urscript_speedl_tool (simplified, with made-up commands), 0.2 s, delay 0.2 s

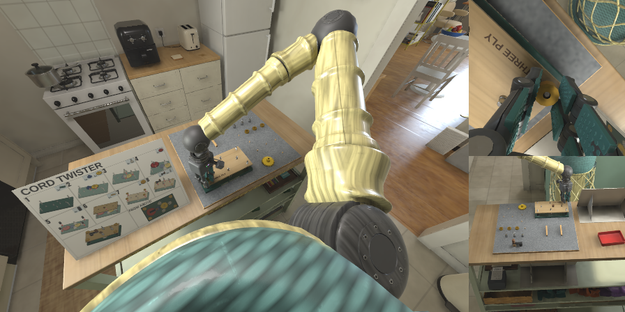R -118 602 384, 0 100 0, -53 0 -85, 23. Base. Head -36 50. Camera 1594, 0 76 65, 100 0 0

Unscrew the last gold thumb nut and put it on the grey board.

speedl(in_tool([0.003, 0.000, -0.013, 0.00, 0.00, -0.59]), a=5)
rq_move(255)
set_base([0.000, 0.000, 0.00])
set_head([0.00, 0.00])
